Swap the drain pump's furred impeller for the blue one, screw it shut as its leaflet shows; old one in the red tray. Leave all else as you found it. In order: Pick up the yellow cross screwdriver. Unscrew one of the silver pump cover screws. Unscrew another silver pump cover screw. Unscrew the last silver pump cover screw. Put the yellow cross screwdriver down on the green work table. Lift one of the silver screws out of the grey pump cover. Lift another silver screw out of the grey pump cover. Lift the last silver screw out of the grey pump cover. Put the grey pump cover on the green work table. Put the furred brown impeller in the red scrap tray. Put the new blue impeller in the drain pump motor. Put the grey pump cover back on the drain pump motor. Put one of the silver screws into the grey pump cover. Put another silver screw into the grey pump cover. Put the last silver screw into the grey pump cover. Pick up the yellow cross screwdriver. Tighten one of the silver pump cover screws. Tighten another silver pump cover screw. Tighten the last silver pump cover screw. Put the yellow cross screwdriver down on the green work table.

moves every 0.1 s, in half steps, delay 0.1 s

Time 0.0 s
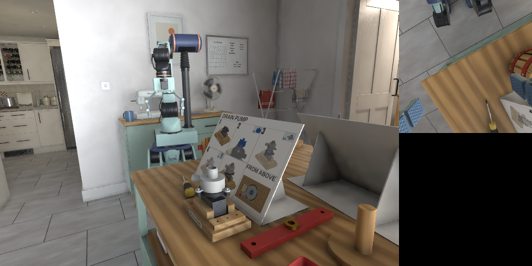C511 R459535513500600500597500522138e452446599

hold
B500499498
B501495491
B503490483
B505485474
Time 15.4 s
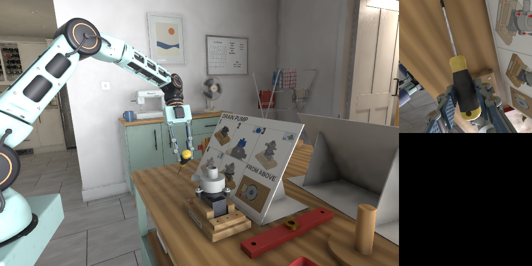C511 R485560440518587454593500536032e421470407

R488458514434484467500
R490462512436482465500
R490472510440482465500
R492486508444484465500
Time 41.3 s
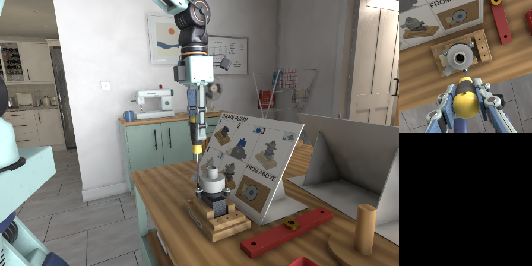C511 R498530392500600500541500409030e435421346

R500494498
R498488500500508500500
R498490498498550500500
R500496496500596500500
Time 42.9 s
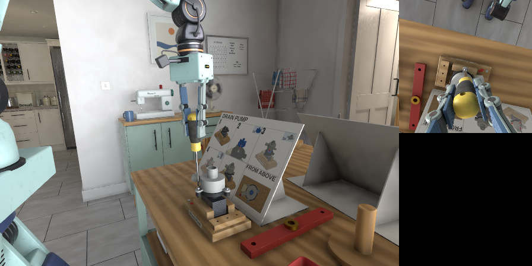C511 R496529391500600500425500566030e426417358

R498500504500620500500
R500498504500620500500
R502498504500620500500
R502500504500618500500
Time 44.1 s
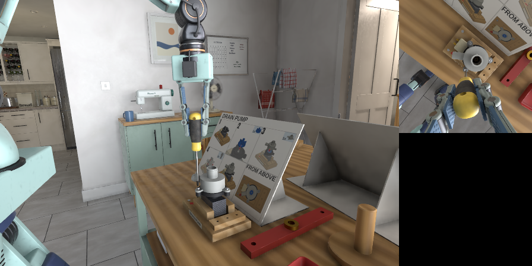C511 R498529392500600500596500472030e424417368

R504502496500618500500e500502508
R502504496500612500500
R500508498500570500500
R500510500498516500500
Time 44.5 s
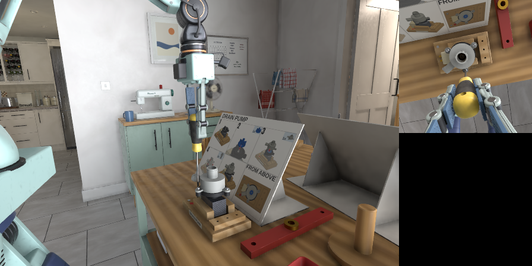C511 R498529392500600500545500411030e423418371

R500508500498454500500
R498502502500406500500
R496502502500384500500
R496502502500382500500
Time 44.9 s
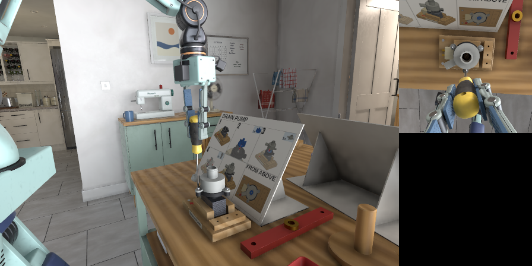C511 R498530392501600500578500437030e424418370

R496502502498382500500
R496502500498380500500
R496502498498382500500
R496502498500380500500
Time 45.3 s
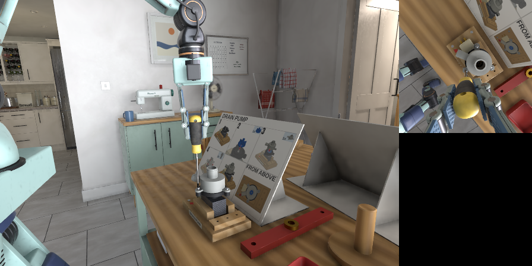C511 R497530393501600500598499522030e424417367

R496502496498380500500
R498502496498378500500
R498502496498378500500
R500502494498380500500
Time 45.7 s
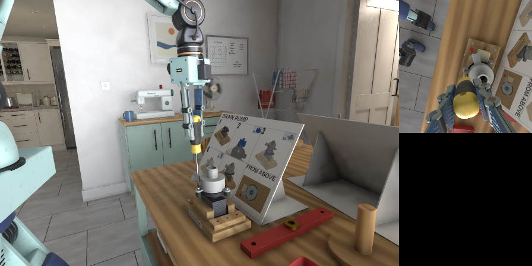C511 R496530392500600500545500590030e425417364

R500502494498378500500
R500502494500380500500
R502502494500380500500
R502502496498382498500
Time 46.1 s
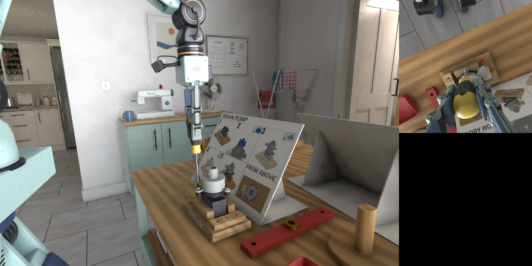C511 R496530391500600501457500590030e426417360

R504502498498382498500
R504502496500382500500e512504478
R506502496500380500500
R504502498500380500500
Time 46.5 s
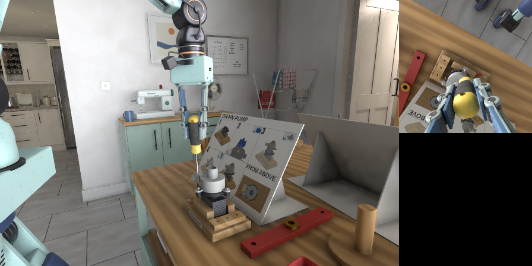C511 R497530391500600500403500523030e428418357

R504502500500380498500
R504502502500380500500
R506502502500382500500
R504502502500380500500
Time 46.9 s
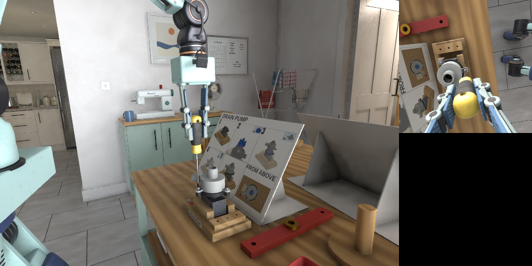C511 R498530391500600500421500439030e430419353

R502502504500380500500
R502502504500380500500
R502502504500378500500
R500502502500388500500e520512468
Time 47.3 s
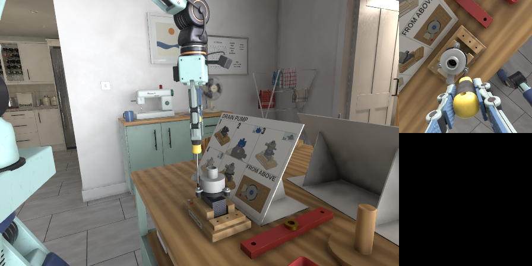C511 R498530392501600500499500400030e433420348

R500502502500428500500
hold
hold
hold
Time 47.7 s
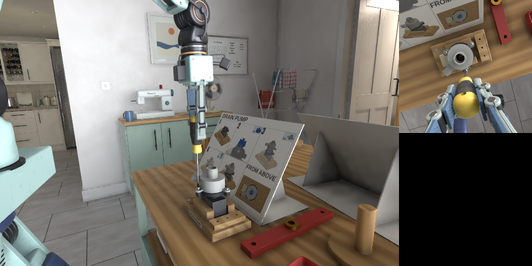C511 R498530392501600500541500409030e436422344

R500494498
R500488498500508500500
R500490498500550500500
R500496498500596500500
R500498498500616500500
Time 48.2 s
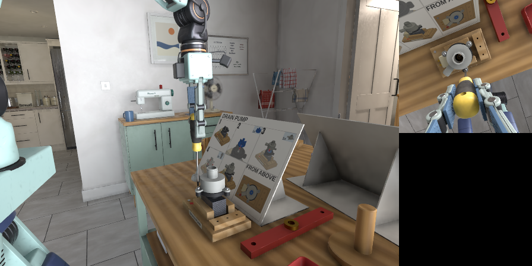C511 R498529392501600500527500404030e434421345

R498498496500620500500
R496500496500622500500
R496500496500620500500
R496498498500618500500
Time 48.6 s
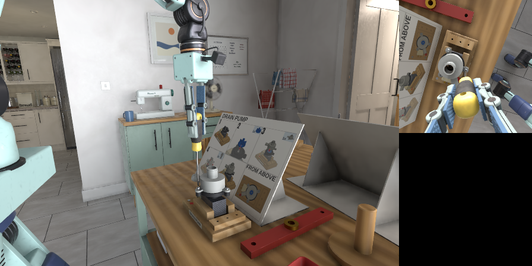C511 R498528391501600500442501419030e431419350

R496498498500620500500
R496500500500620502500
R496500500500620502500
R496500502500618500500
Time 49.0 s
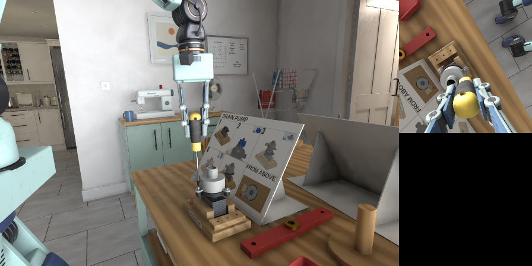C511 R497529391500600500400500495030e428418355

R496498504500618500500
R496498504500620500500
R498500504500620500500
R498500504500620500500
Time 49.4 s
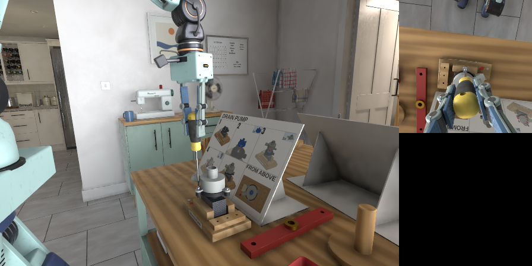C511 R496528391500600500433500574030e426417358

R500500504500620500500
R502500504500618500500
R502500504500622500500
R502500504500622500500
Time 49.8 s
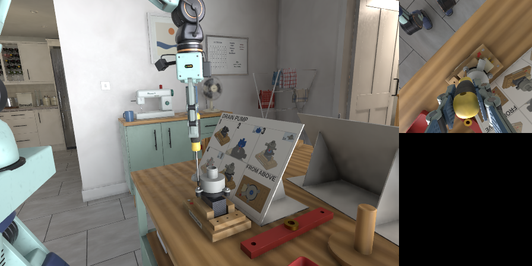C511 R496528392501600500516500599030e425417362

R502498502500618500500
R504498502500618500500
R504500502500620500500
R504500500500620500500
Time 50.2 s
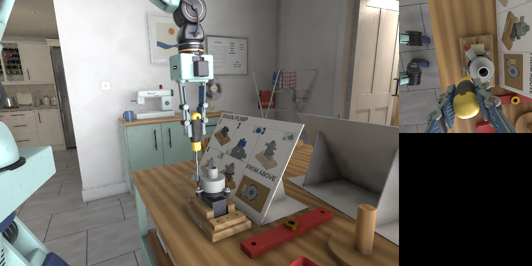C511 R497528393500600500587500549030e424417365

R504500498500618500500
R504500498500622500500
R504500498500622500500
R502500498500620500500
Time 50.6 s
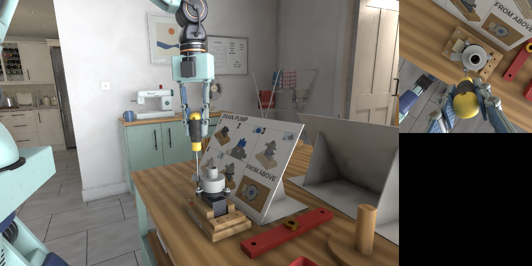C511 R498528392500600500592500462030e424417368

R502504496500610500500
R500508498500568500500
R500510498498516500500
R500506500498456500500
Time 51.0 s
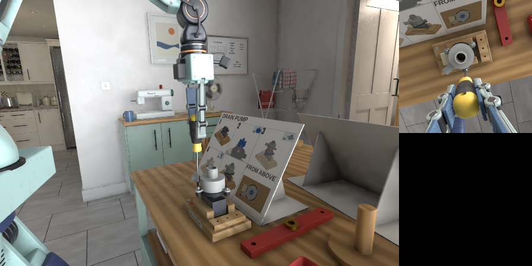C511 R498529392500600500543500410030e423418371

R498502502500406500500e508500482
R496502502500382500500
R496502502500380500500
R496502502498380500500
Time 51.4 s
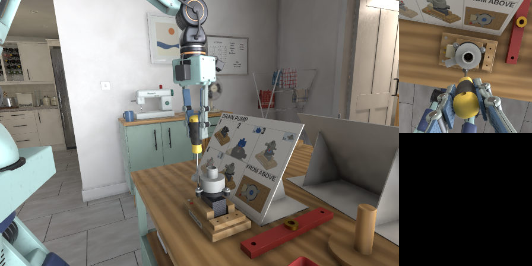C511 R498530392501600500584500446030e424418369

R496502502498382500500
R496502498500382500500
R496502498500382500500
R496502498498380500500
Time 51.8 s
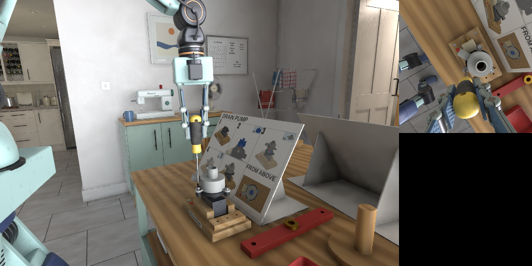C511 R497530393501600500595499532030e425417365

R498502498498380500500
R498502496498380500500
R498500494500378500500
R500500494500378500500
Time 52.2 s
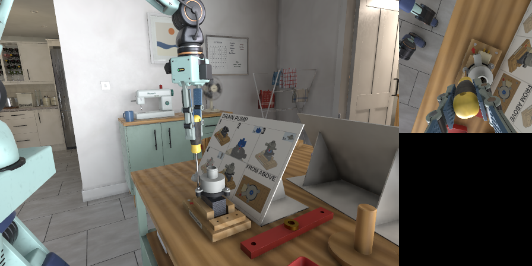C511 R496530392500600500535500594030e425417362

R500502496498380500500
R502500496498380500500
R502500496500380500500
R504500496500380500500e510504476
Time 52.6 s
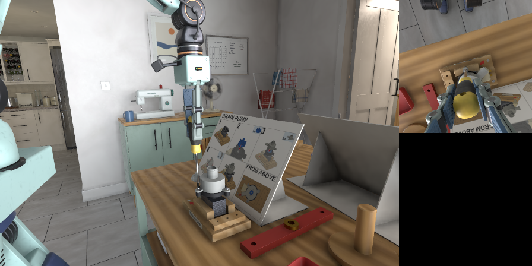C511 R496530391500600500447500585030e426417359

R504500498500386500500
R502500498500430500500
R500500500500474500500
hold
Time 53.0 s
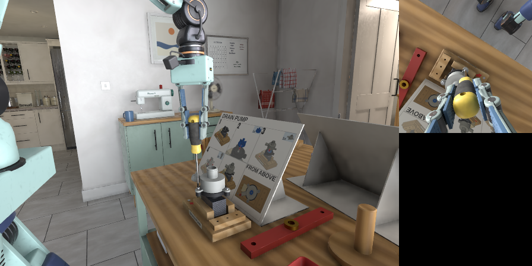C511 R497530391500600500404500527030e428418355

hold
R500492500
R500482500500508500500
R498472502500544500500
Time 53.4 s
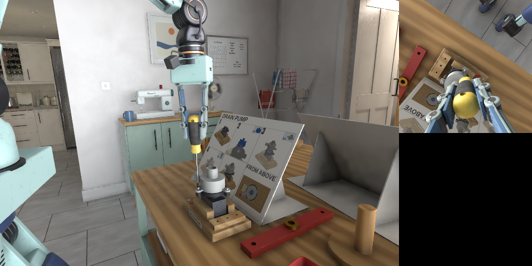C511 R497530391500600500403500525030e428418355

R498468504500584500500
R500468502500602500500
R502474498500604500500
R510482494500604500500
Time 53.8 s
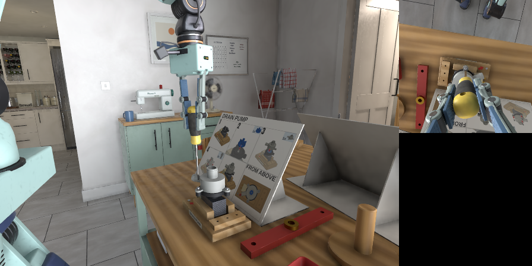C511 R496523391500600500429500570030e424416357

R518488490500606500500
R522496486500606500500
R526500484500606500500
R528500488500604500500
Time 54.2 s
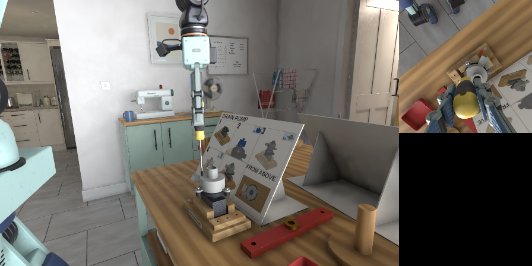C511 R500520389500600500500500600030e424417359

R530500492500604500500
R530500496500606498500
R532500500500606498500
R532498506500606498500
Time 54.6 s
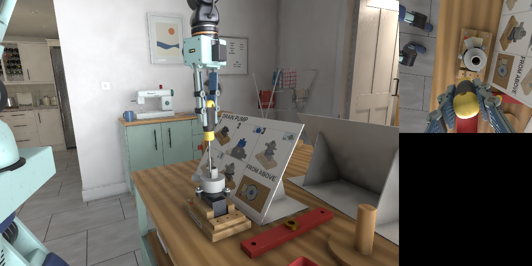C511 R506521387500600500571500570030e428418362

R534500512500606500500
R534500514500606500500
R532502514500606500500
R526510512500604498500
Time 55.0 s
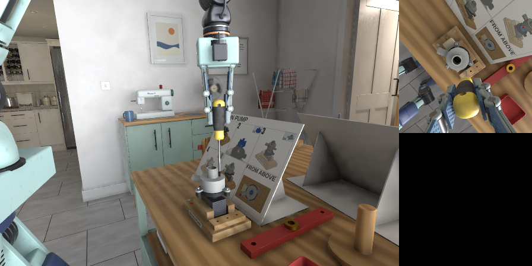C511 R513521389500600500600500498030e433422367

R520520508500606498500
R512532502500606500500
R506538498500600500500e512512518
R502528498500562500500
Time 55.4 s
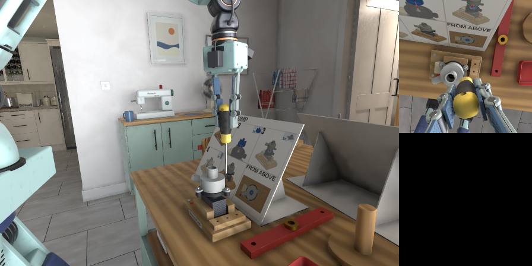C511 R518525391500600500569500428030e437425373

R500510498500522498500
R500500500
R500498500500500500500
hold
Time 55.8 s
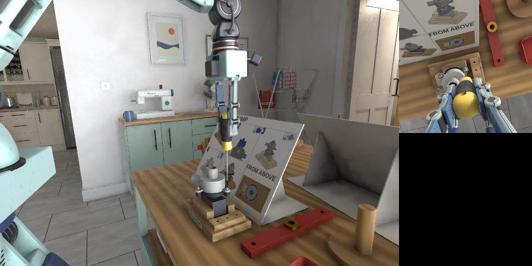C511 R518528390501600500547499412030e437426374

R500500500
R500502500
R500506500
R500512500
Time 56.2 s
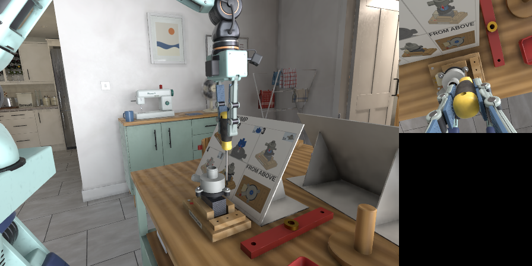C511 R518528390501600500547500412030e438426374

R500512500
R500508500
hold
hold
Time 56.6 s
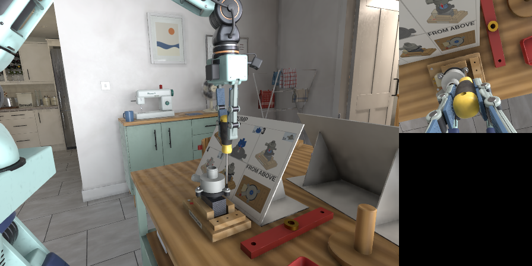C511 R518531390501600500547500412030e438427374

hold
R498500500500452500500
R498500502500402500500
R496500502500382500500
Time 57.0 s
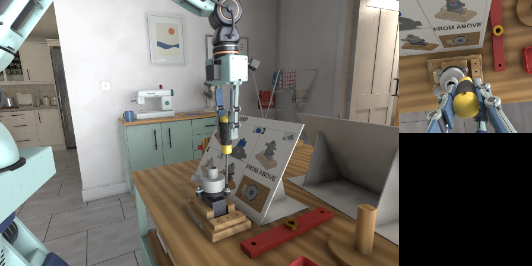C511 R518531391501600500567499425030e438426374

R496500500500380502500
R496500500500378500500
R496500498500380500500
R496500498498380500500
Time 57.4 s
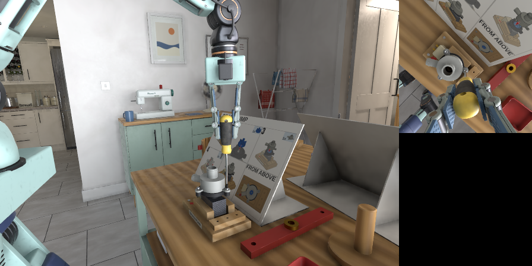C511 R517531391501600501600499506030e439426369

R496500498498380500500
R496500496498380500500e510500472
R498500496498382500500
R498500494498380500500
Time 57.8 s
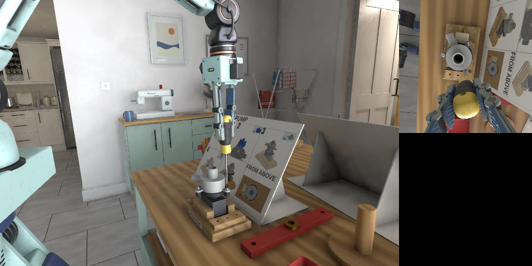C511 R516531391501600500557499582030e441425363

R500500494498380500500
R500500494500382500500
R502502494498380500500
R502502496498380498500
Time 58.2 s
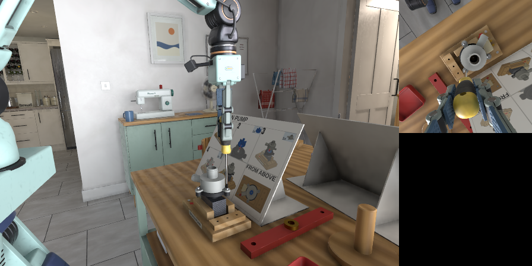C511 R516531390500600501472499596030e442426357

R502502496498382498500
R504502496500380500500e514510468
R504502496500380500500
R504502496500380500500
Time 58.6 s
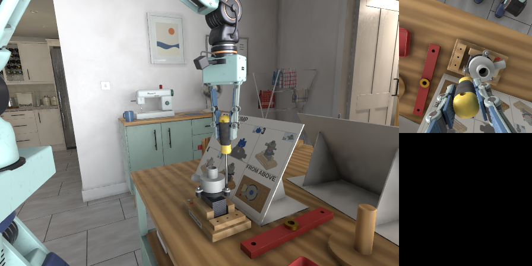C511 R517531390500600500407500537030e445427352

R504502498500382498500
R504502500500378500500
R504504500500380500500
R504504502500380500500e520522468
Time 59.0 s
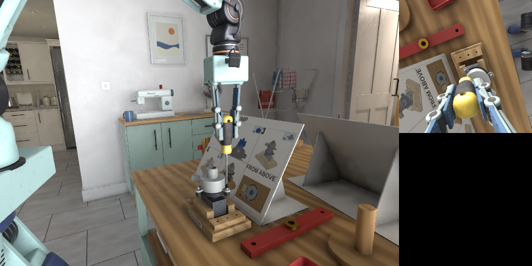C511 R518531389500600500413500451030e448430346

R502504502500382500500
R502504502500380500500
R500504502500380500500
R500504502500380500500
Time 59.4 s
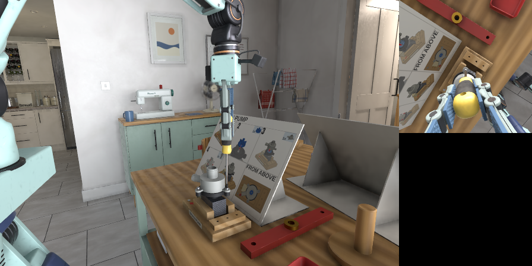C511 R518531390500600500484500401030e452434339

R500504502500388500500
R500504500498430502500
hold
R498504498498498500500
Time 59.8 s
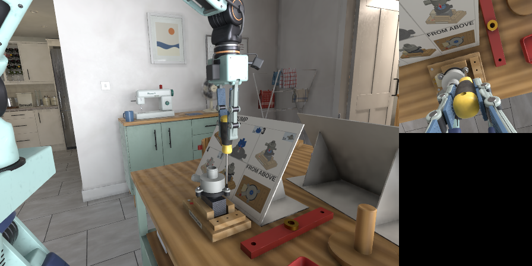C511 R518530391500600501547501412030e455439334

hold
hold
R500496500
R500490502498508500500e502500504
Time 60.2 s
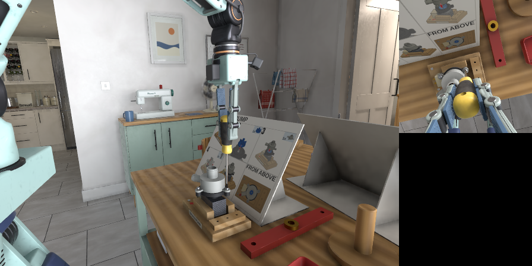C511 R518530391500600501547501412030e455439334

R500488500498550500500
R498494500498596500500
R498498498500616500500
R498500496500620500500
